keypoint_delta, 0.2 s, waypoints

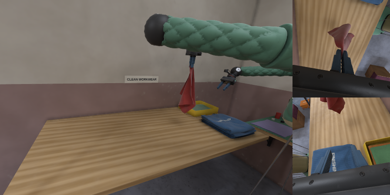R 677 202 1128, -64 71 -29, -40 0 91, 49. L 332 26 979, 0 100 0, 40 0 -92, 4. Base. Camera 531, 2 28 96, 100 -7 0

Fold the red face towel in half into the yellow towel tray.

R496500499499499499499499498 L501500500498501503503501496 B500500500
